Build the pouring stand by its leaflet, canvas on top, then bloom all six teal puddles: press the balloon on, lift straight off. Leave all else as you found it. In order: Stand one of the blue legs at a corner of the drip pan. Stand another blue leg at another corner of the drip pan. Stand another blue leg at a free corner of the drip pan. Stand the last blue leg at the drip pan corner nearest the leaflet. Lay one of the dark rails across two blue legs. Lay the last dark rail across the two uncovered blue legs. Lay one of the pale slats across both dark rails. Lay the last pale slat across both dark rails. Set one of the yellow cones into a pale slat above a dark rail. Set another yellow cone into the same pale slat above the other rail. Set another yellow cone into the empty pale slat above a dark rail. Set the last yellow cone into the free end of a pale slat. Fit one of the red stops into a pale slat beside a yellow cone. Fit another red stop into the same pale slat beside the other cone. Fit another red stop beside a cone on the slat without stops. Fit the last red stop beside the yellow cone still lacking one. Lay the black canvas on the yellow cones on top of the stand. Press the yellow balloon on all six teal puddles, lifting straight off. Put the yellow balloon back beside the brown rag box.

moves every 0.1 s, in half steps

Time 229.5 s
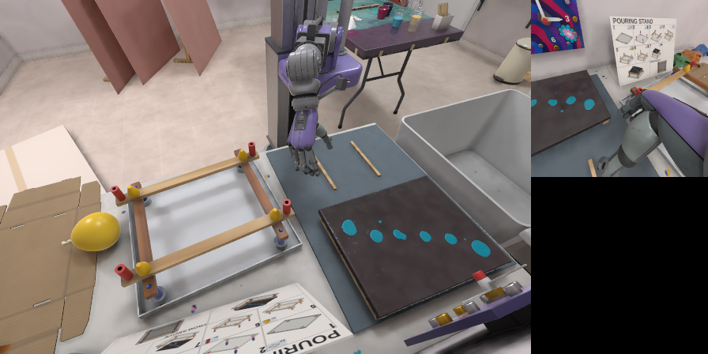C550 R531620362548587490449519416077t515497622i521588623m505589623r488589620l472595602e524579416

R515512500505532474500t500509500i500490500m499489500r500489500l500492503
R515512500505532474500t500510500i500490500m500489500r500489500l500492503
R514510502505532476500t500511500i500490500m500495500r500495500
R514510502505532476500t500511500i500496500m500495500r500495500l500494502
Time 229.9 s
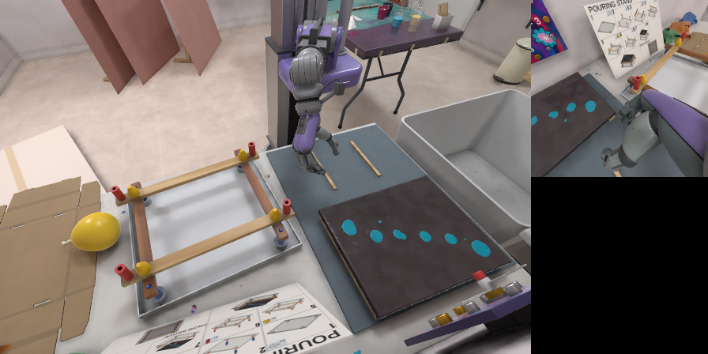C550 R535623361561577480435533431050t515510622i521574623m504576623r488576620l472585606e526582417

R514510502505532476500t500510500i500497500m500496500r500496500l500492502
R515512500505532476500t500510500l500490502
R517512501506532477500t500500499i500497500l500495501
R517512501506532477500t500505498i500495499m500497499l501496500
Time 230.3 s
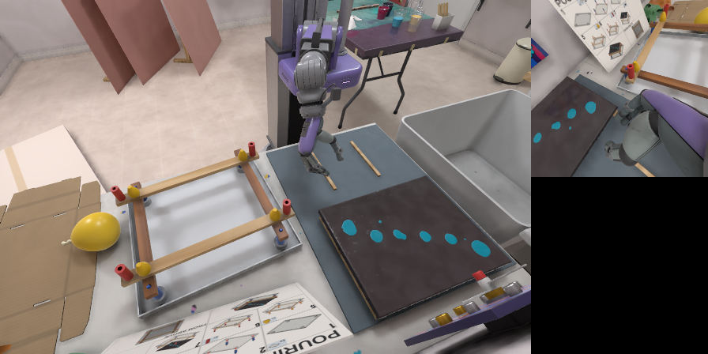C550 R538625361567568470429546446038t515519622i521572623m504572623r488572620l472576608e529585418

R516512503507534475500t500499500i501500500m500500499
R516512503507534475500t500500501i500502500m500501500l500499500
R516510503506532477500t500501501
R517510501506532477500i500499500m500500501
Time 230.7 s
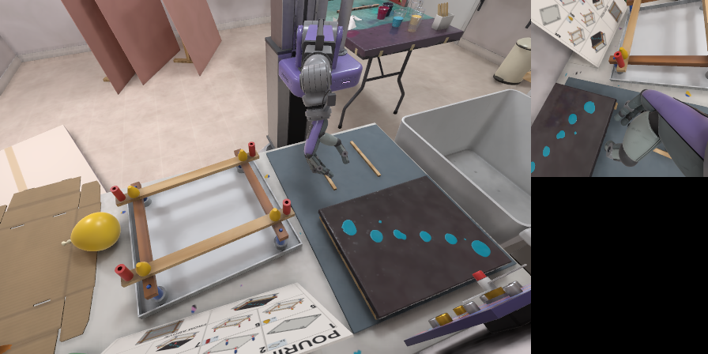C550 R542627361569559457428560466038t515519622i521572623m504572623r488572620l472574607e532587419

R519512502506532477500t501511498i500495499m500497499
R519512502506532477500t500503500i500501500m500499500
R519512502506534477500i500502500m500501500
R517510501506534477500
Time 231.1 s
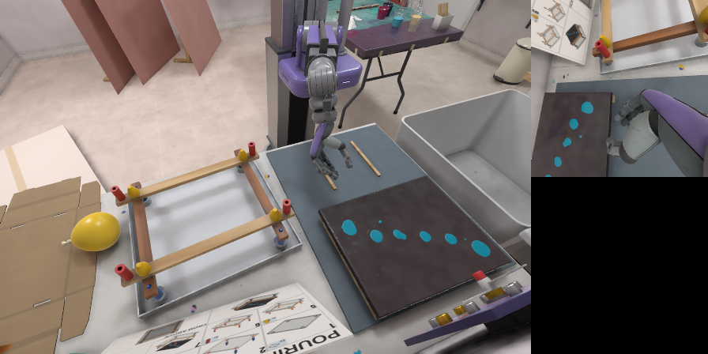C550 R545629361566550444433573485032t516524622i521571623m504571623r488572620l472574608e536590420

R519510502506532477500m500501500
R519510502508532477500
R520512500508534477500
R520512500508534477500
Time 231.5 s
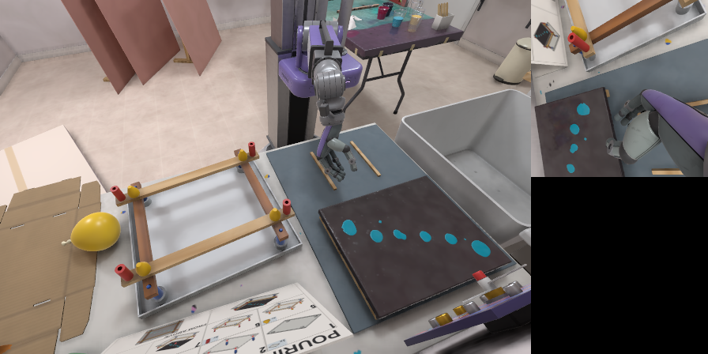C550 R549631360559543432444583504034t515524622i521572623m504572623r488572620l472574608e540592421

R519512502507532479500
R519512502507532479500
R520512500508534477500
R522512501508534477500
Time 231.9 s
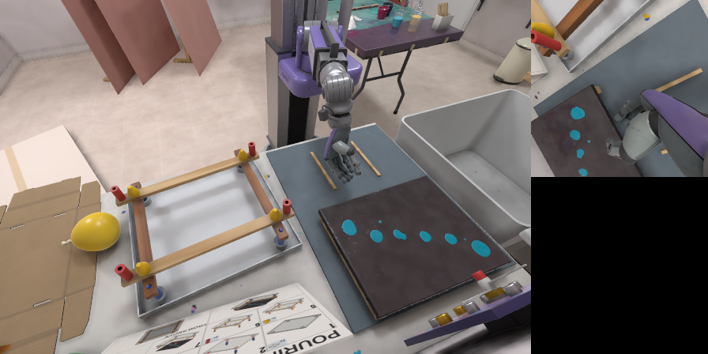C550 R553634360547539420463590522034t515524622i521572623m504572623r488572620l472574608e544594421

R520514500508534477500
R519520502507534479500
R520530500507532479500
R517540501506526483500
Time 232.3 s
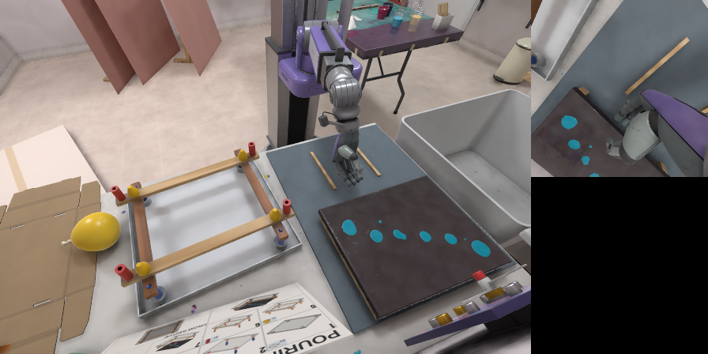C550 R556638360534537414480593532034t515524622i521572623m504572623r488572620l472574608e549597421

R511546501505518489500
R505542503503510495500
R502532501
R499518502
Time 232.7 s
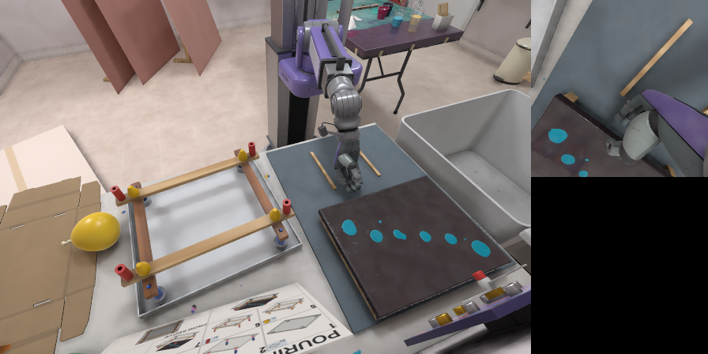C550 R558647360528537412488593535034t515524622i521572623m504572623r488572620l472574608e551603420

hold
hold
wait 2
R502500492
R506502483
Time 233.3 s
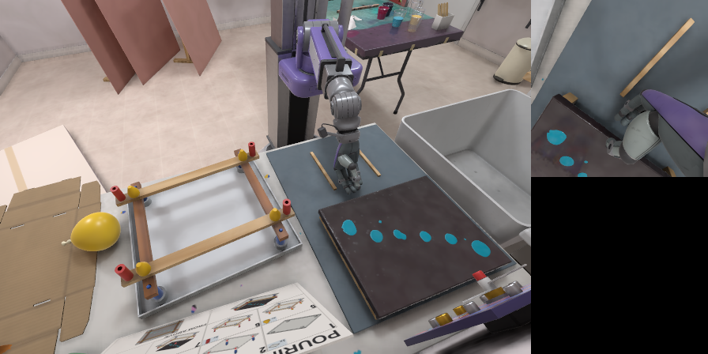C550 R558648359529537412488593535034t515524622i521572623m504572623r488572620l472574608e551604420

R511504472
R513506466
R514504460
R512504459
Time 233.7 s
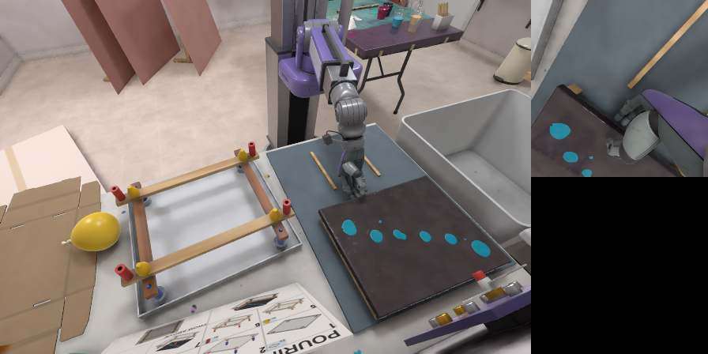C550 R560649353529537412488593535034t515524622i521572623m504572623r488572620l472574608e553605413

R509502467
R506500478
R504498491
R502498496
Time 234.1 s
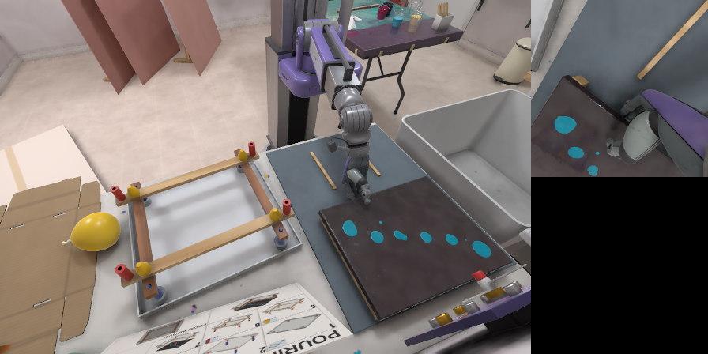C550 R562649348529538412488593536034t515524622i521573623m504572623r488572620l472574608e554605408

hold
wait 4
Ri500499500
R497498503
Ri500498501
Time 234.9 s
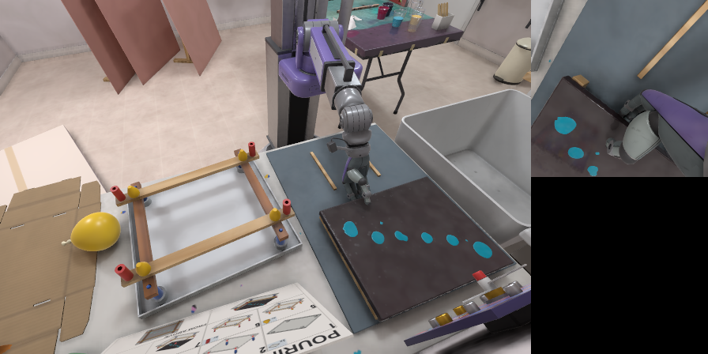C550 R562649348529537412488593535034t515523622i521572623m504572623r488572620l472574608e554605408

R499498502
hold
Ri500501500
Rt501508500i500506500m500493500r500493500
Rt503523497m500492500r499492500
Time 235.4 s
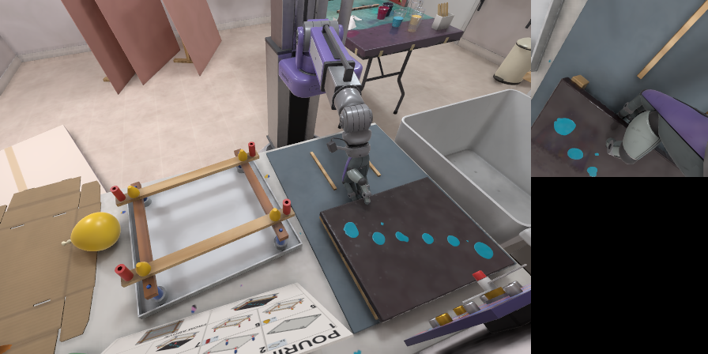C550 R562649348529537412488593535033t516525622i521575624m504571623r488571620l472574608e554605408

Rt504527493i500496500m500486495r500492500
Rt504526491i501485499m501486494r499492500
Rt505530484i501485498m501486494r500491499
R499498502501500498500t505531483i500485498r500490498
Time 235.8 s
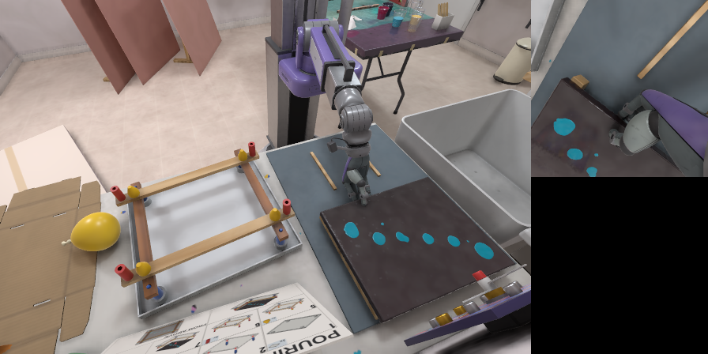C550 R562649348529537412487593535014t518539621i522569624m504567623r486567621l472574608e554605408

Ri500485497
Rt504530483i500485497
hold
Rr501491498
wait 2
R497498501498500499500
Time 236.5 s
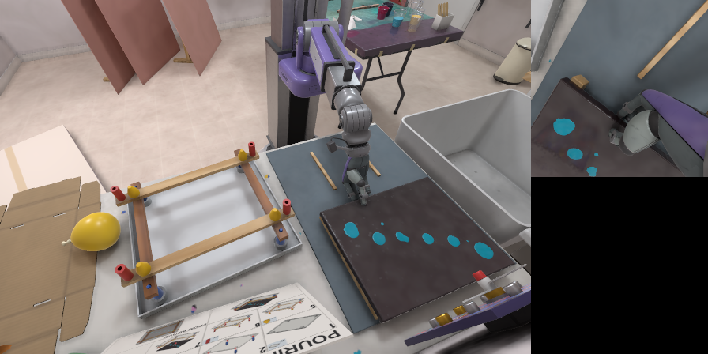C550 R562649348529537412488593535014t518539621i524568623m504566623r486567621l472574608e554606408

R499498502493500497500
R499496502485500493500
R499494502477500492500
R499492502470498488500
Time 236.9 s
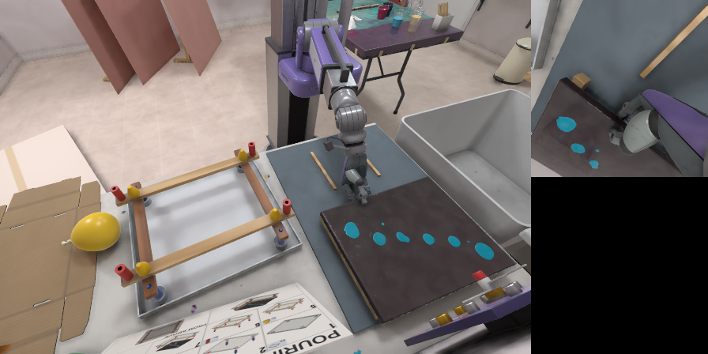C550 R562648347530524408492597523012t518539621i524566623m504566622r486566621l472574608e553608413

R499492502464498488500
R498490504462500487500
R498486504460500486500
R499482502460500486500
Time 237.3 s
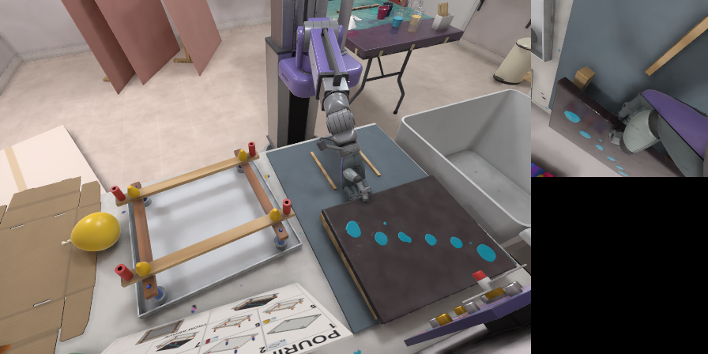C550 R562646347532497405501600497012t518538622i524565623m504565622r486565621l472574608e550616421

R499478502460500486500
R499474502460500486500
R497472501462500487500
R497470501467502489500
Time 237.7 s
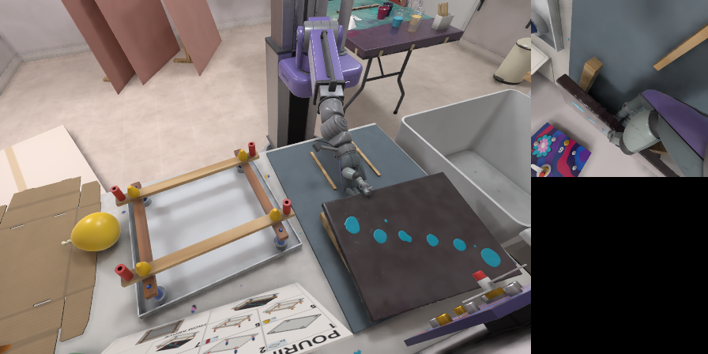C550 R562640347531471410509596472013t519537623i524566623m504563621r487563620l472574608e549624426

R498470499474502490500
R500472500481500493500i499491498r500494499
R500476500487500494500
Ri499490498r500494499
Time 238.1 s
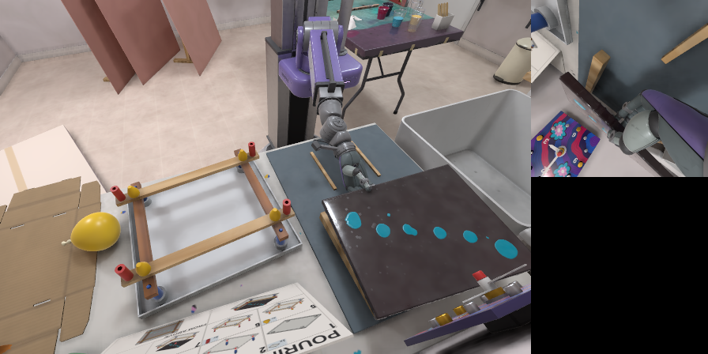C550 R562635347529461413512592462013t519537623i524566623m504563620r486561621l472574608e548625427

hold
Rt502532482m500491497
hold
R499494502496500498500
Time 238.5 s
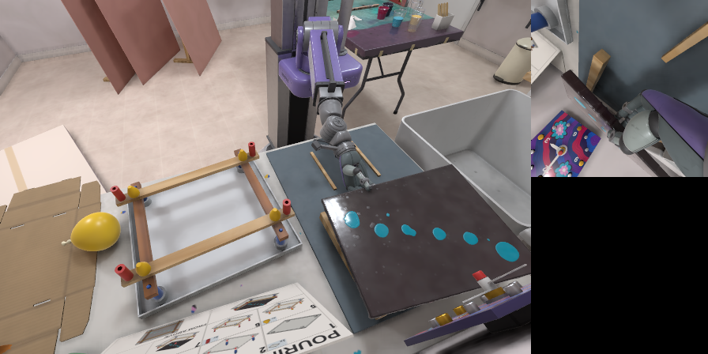C550 R562635347529460413512592462013t519537623i524567623m504563620r486561621l472574608e549625428

hold
hold
hold
hold
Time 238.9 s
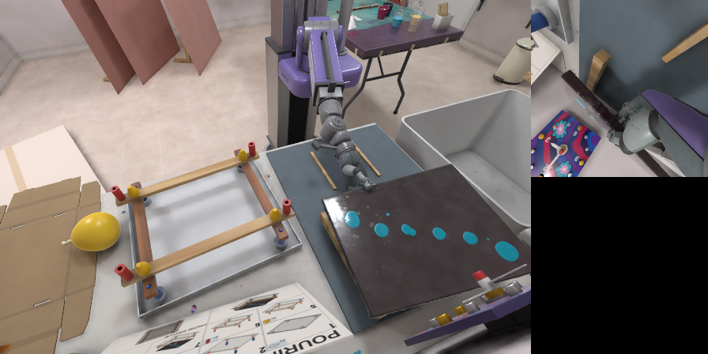C550 R562635347529460413512592462013t519537623i524567623m504563620r486561621l472574608e549625428

hold
R502494501
hold
hold
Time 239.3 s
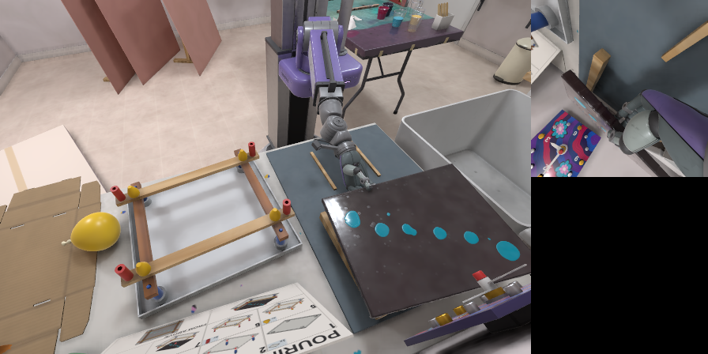C550 R562635347529460413512592462013t519537622i524567623m504563620r486561621l472574608e549625428

R500494500495500496500
hold
R499496502496500498500
R497492503497498501500
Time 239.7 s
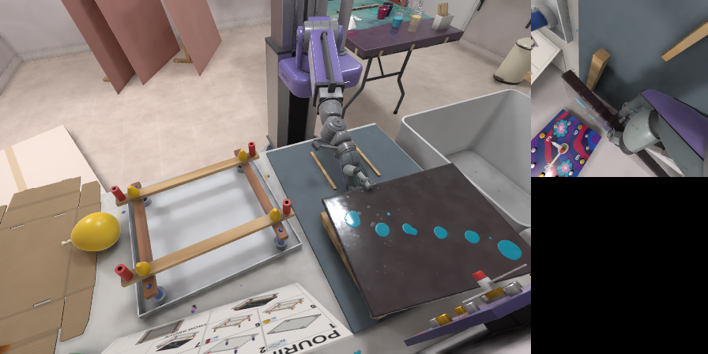C550 R562635348528459413513591461013t519537623i524567623m504563621r486561621l472574608e549626428

R496488505497498503500
R495478506494498504500
R493470510493496506500
R490464513492494507500
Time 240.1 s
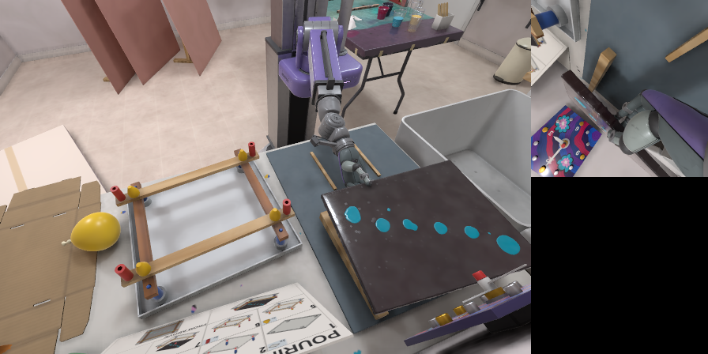C550 R561632349531459414510591460013t519537623i524567623m504563621r486561621l472574608e547624429

R489462515491494509500
R492466512490496507500
R493472510491498505500
R495482506495498502500
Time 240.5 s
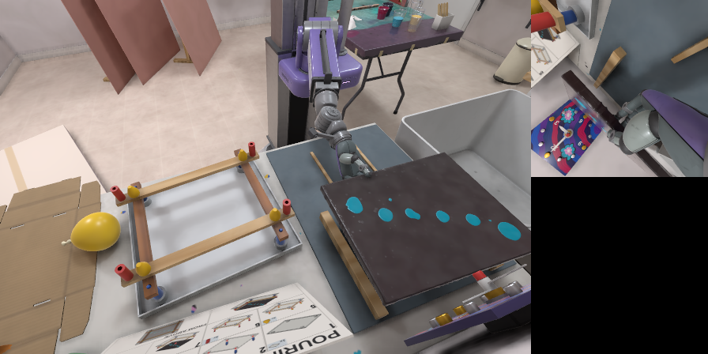C550 R559626351537457417506590456013t519537622i524567623m504563620r486561621l472574608e545620431

R497490503
hold
hold
hold
R497484501
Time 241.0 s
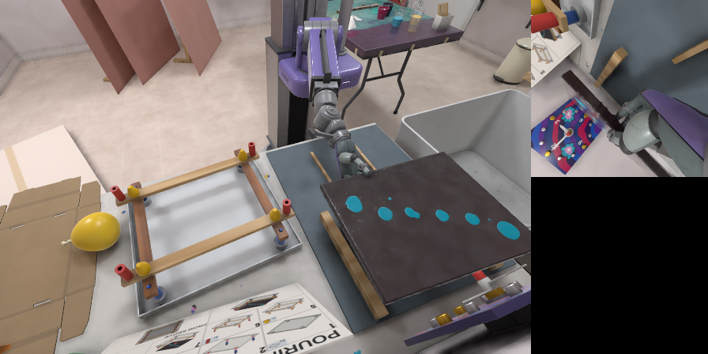C550 R559625351537458418506590456013t519537622i524567623m504563620r486561621l472574608e544619431

R492472503
R477456507
R462444511496498498500
R441438514
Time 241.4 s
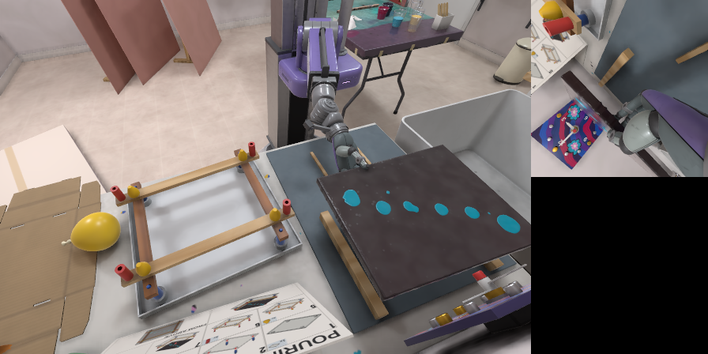C550 R555618352538458418506590457013t519537623i524567623m504563620r486561621l472574608e541613432

R425440518496498498500
R412448523496496498500
R410458529
R407468534496496498500
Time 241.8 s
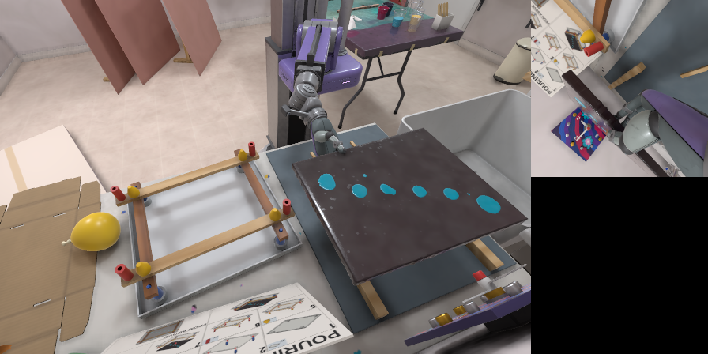C550 R539608356540458419506590457013t519537622i524567623m504563620r486561621l472574608e527606435

R407478539
R406484541496496498500
R408488546
R410490551496496498500
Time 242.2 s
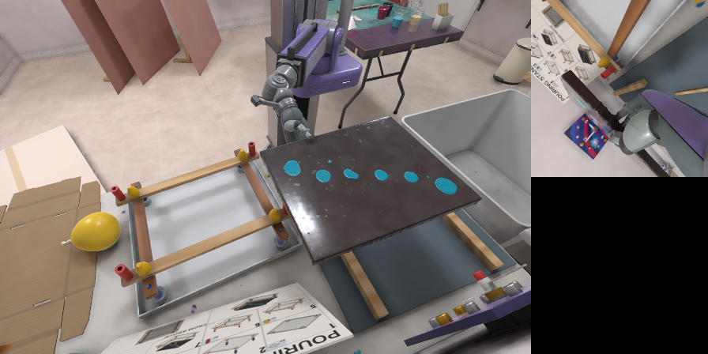C550 R522606363542458420507590457013t519537623i524567623m504563620r486561621l472574608e511603441

R413492555
R416494558496496498500
R418496563
R422500565496496498500
